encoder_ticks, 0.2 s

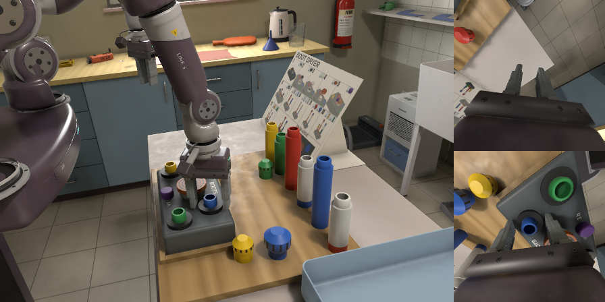R joints -18 37 22 103 1 17 -51, 410 -75 96, 0 1 -100, -92 38 0, 63. L joints 39 9 22 110 0 39 1, 319 399 252, 0 0 -100, -64 77 0, 30. Torso joints 807. Base. Camera 333 -693 538, 17 87 -46, 97 -23 -7
1845,2474,2297,3222,2059,2245,1472,63,2491,2147,2299,3305,2043,2488,2058,30,807,0,0,2048

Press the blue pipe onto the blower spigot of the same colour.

1848,2457,2290,3228,2057,2263,1477,63,2491,2146,2300,3305,2043,2487,2057,30,807,0,0,2048
